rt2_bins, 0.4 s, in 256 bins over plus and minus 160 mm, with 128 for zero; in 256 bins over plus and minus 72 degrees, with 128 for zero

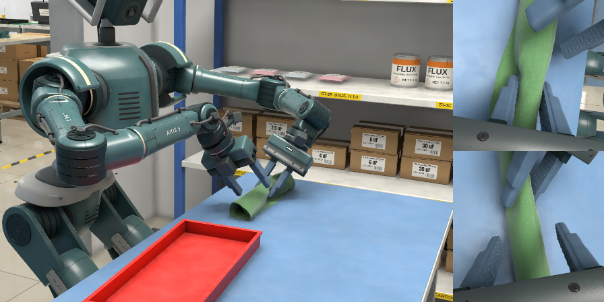R 436 -43 52, 37 50 -79, 91 -3 41, 64. L 446 19 26, -37 -48 -79, -91 3 41, 25. Base. Camera 944 -1285 490, -40 88 -26, 91 42 2

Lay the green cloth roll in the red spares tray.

0 137 151 125 127 99 127 106 132 127 141 128 156 128 219 128 128 128
